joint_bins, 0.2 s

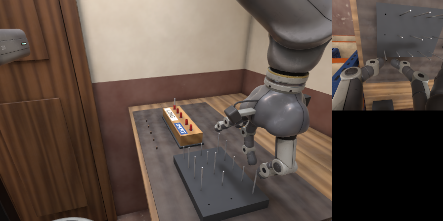R joints 33 68 8 62 -18 63 -135, 672 -310 123, 0 12 -99, 2 99 12, 13, tips 0 -19 176, 30 125 157, 0 17 178, -30 125 157. Torso joints 924. Camera 399 -584 397, 24 89 -40, 96 -27 -3

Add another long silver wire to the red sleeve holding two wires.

128 131 128 127 128 125 129 22 128 128 128 128 128 128 128 128 128 128 128 128 128
